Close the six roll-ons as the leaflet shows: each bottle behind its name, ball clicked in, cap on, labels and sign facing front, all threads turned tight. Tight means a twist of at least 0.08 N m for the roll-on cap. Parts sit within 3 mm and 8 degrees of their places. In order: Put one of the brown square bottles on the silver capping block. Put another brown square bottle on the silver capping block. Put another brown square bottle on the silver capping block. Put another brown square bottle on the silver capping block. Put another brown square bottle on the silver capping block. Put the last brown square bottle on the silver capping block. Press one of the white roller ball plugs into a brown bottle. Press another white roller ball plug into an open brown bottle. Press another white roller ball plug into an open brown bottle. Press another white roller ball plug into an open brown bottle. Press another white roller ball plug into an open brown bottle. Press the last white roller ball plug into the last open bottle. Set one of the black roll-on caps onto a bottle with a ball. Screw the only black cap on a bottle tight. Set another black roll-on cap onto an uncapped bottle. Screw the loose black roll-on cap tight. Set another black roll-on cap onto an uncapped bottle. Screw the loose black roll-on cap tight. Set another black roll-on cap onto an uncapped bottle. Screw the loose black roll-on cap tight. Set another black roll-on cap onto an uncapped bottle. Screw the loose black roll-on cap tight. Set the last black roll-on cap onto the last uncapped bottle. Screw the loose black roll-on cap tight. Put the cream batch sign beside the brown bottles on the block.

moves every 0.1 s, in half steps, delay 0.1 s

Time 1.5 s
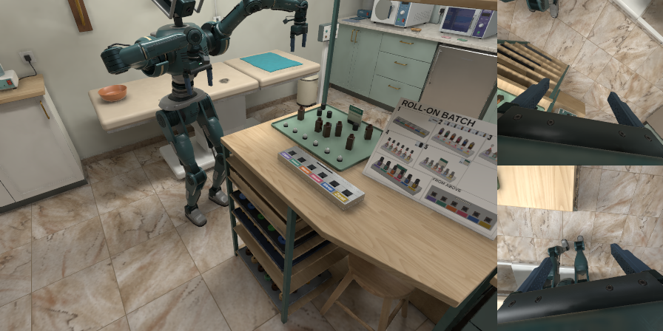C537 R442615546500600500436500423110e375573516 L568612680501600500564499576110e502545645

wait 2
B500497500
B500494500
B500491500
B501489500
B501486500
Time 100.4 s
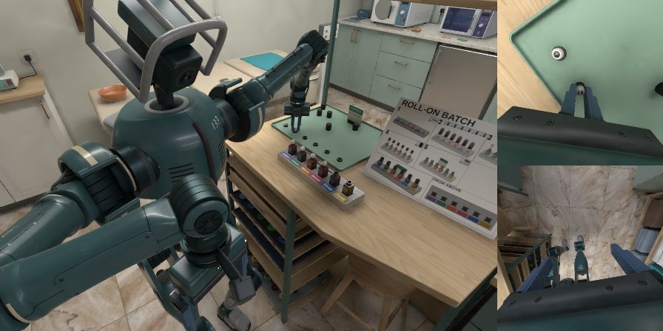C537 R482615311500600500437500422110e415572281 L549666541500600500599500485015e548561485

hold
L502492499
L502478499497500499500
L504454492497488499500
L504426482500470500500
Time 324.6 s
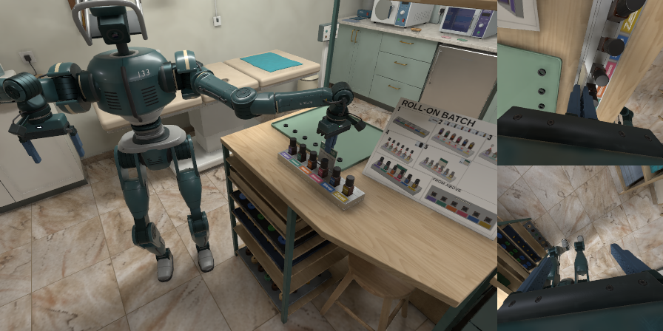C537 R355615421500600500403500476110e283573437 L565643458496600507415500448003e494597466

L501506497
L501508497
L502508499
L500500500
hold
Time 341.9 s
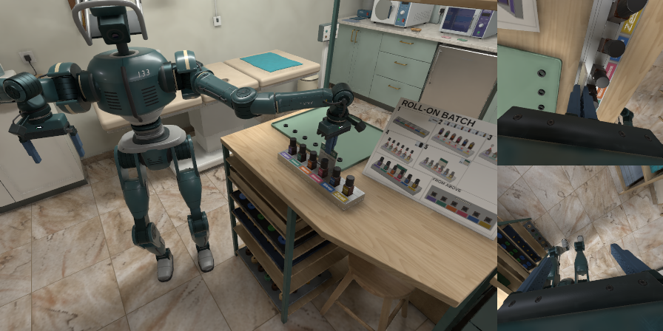C537 R355615421500600500403500476110e283573437 L565643458496600506415500448003e494596465

hold
hold
hold
L501500502
L501502504
L500504506
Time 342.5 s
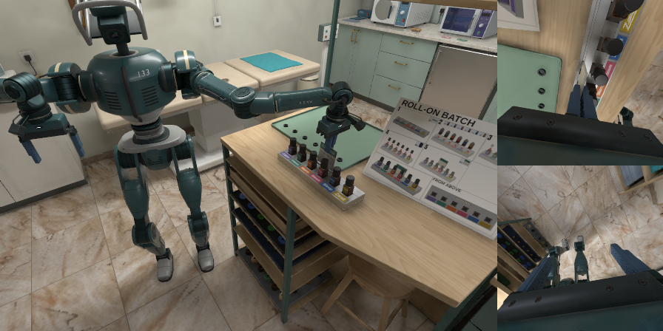C537 R355615421500600500403500476110e283573437 L565643458496600506415500448003e493596465

L499506504
L499506498
L501506496
L503506497
L502508499
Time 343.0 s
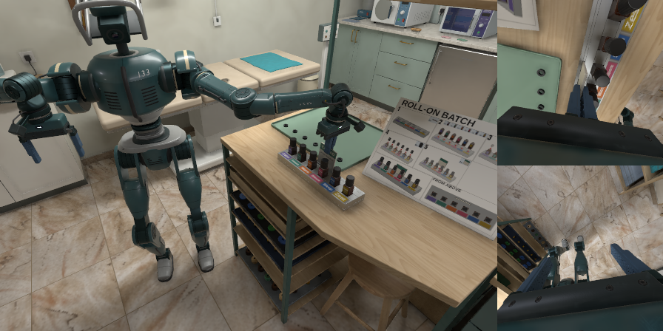C537 R355615421500600500403500476110e283573437 L565644458496600506415500448003e493597465

L500508500
L500500500
hold
hold
hold
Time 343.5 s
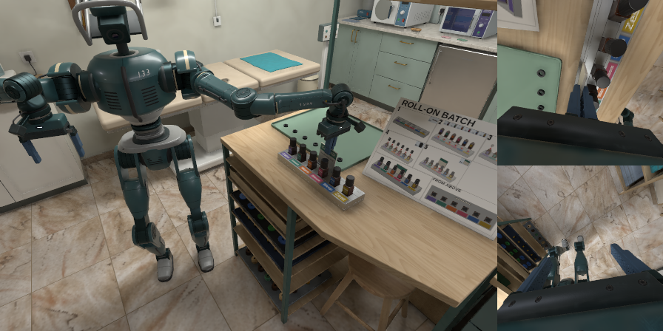C537 R355615421500600500403500476110e283573437 L565645458496600506415500448003e494597465

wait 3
L499500498
L501498497
L501500497
L502504499
L500506500
L500510500
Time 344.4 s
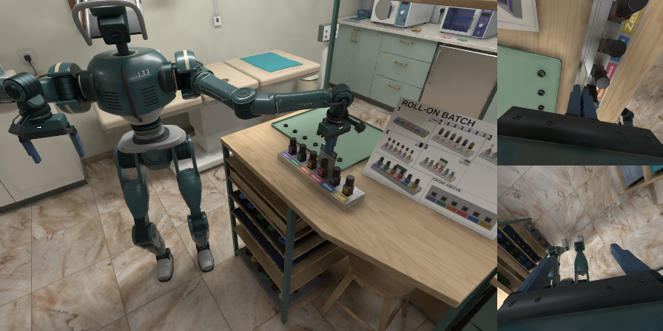C537 R355615421500600500403500476110e283573437 L565645458496600506415500448003e494597466

L498514501500500500500
L501502497
hold
hold
hold
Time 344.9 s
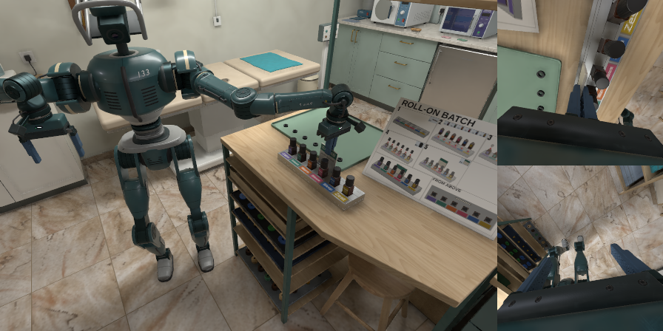C537 R355615421500600500403500476110e283573437 L566645458496600506415500448003e494597466

hold
hold
L501494502503500501500
L499488503
L499488503503500501500
hold
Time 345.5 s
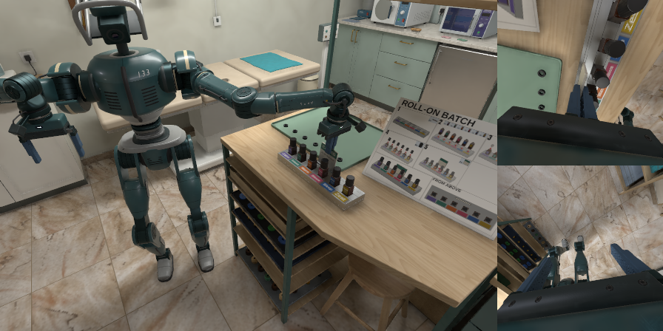C537 R355615421500600500403500476110e283573437 L566644458496600507415500448003e494596466

L500500500
hold
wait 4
L501502502
L501506502
L502506499
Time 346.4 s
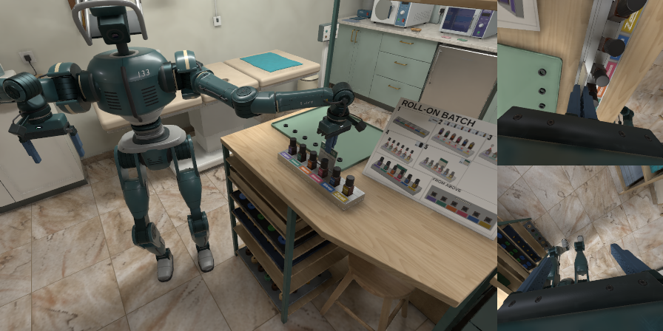C537 R355615421500600500403500476110e283573437 L565643458495600508415500448003e494596466

L502506499
L502506499
L500506500
L500508500
L500512500
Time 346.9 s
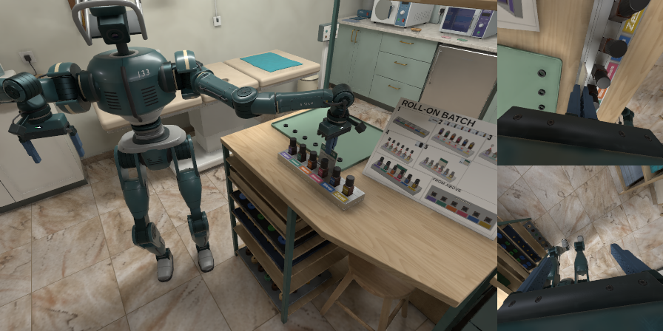C537 R355615421500600500403500476110e283573437 L566645458496600507415500448003e495596466

L502500499
hold
hold
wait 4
L499500498
L501500497
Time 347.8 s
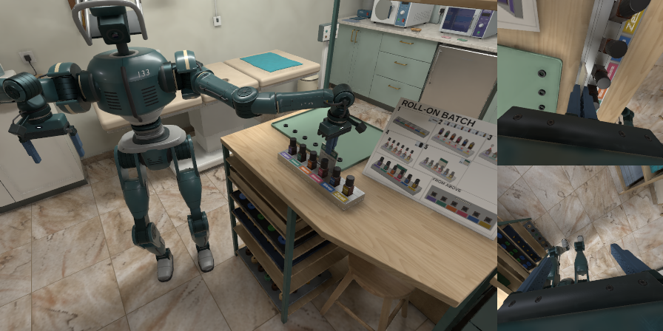C537 R355615421500600500403500476110e283573437 L566644458495600507415500448003e495596466

L501502497
L500504500
L500508500
L500512500500500500500
L502500499
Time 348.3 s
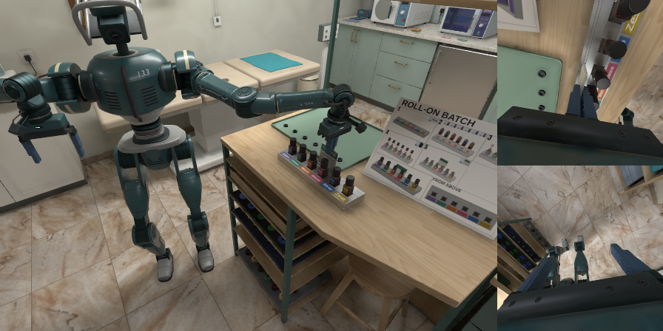C537 R355615421500600500403500476110e283573437 L566645458496600507415500448003e495596466

hold
hold
hold
hold
hold
L496494501
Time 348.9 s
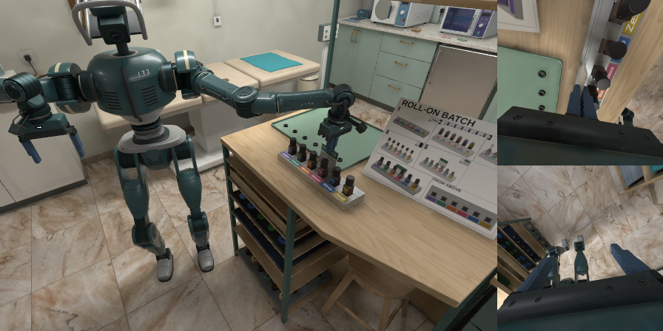C537 R355615421500600500403500476110e283573437 L566645458496600507415500448003e495596467

L492488503
L494488502499500498500
hold
hold
hold
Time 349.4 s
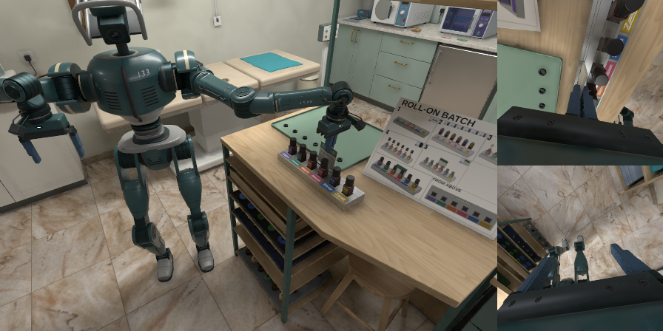C537 R355615421500600500403500476110e283573437 L565643458496600507415501448003e493596465

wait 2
L498502501
L498504501
L497506499
L500506500
L500506500
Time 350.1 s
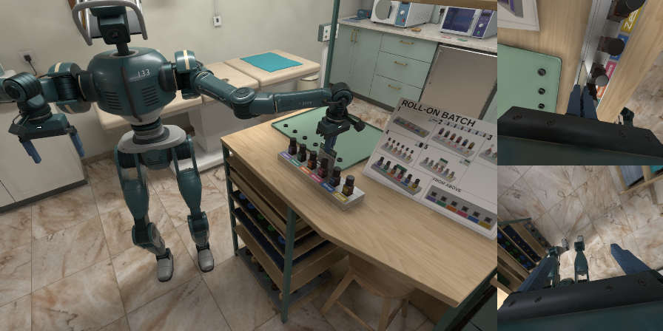C537 R355615421500600500403500476110e283573437 L565643458496600507415501448003e493596465

L502506499
L501506497
L500508500
L500510500
L500500500
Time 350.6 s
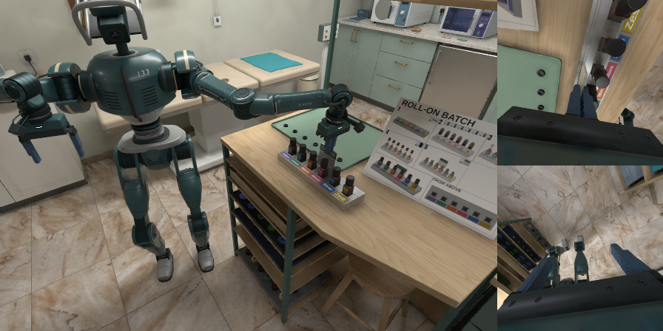C537 R355615421500600500403500476110e283573437 L565645458497600506415501448003e493597465

hold
hold
hold
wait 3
L501500497
L501498497
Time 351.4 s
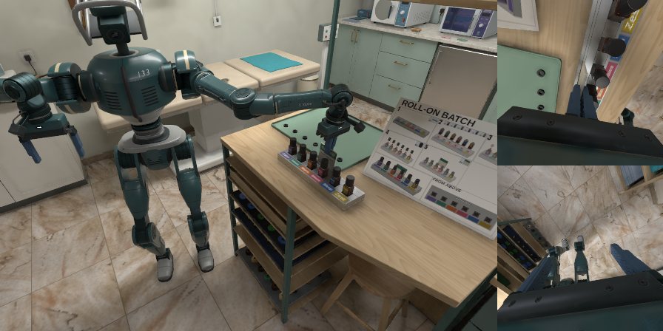C537 R355615421500600500403500476110e283573437 L565645458496600507415500448003e493597465

L501500497
L500504500
L500508500
L500510500
L502502499500500500500
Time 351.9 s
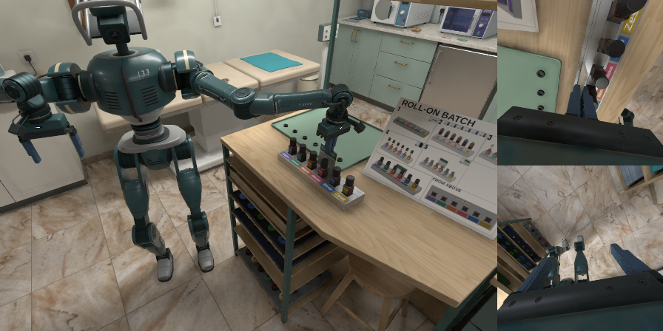C537 R355615421500600500403500476110e283573437 L565645458497600506415501448003e493597465

L501502497
hold
hold
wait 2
L500496500501500502500
L501490502501500504500
